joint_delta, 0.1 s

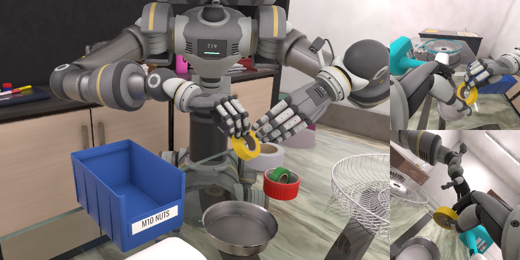R joints 95 37 -72 109 -133 23 -156, 690 63 206, 35 54 -76, 39 66 64, 14, tips 14 26 104, 18 53 105, 3 53 105, -11 48 103, -24 50 92. L joints 91 43 -43 89 101 -70 19, 710 115 240, -35 -61 -71, -87 50 0, 81, tips 13 9 104, 17 -87 105, 3 -88 106, -10 -88 102, -23 -84 88. Torso joints 135. Camera 1305 8 432, -94 -5 -34, -6 100 3

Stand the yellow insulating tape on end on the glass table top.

R480509512507493458499486t501517494i499488496m500495498r501497499l500501500 L500500500499501499498500t500500500i500500500m500500500r500501500l499498498
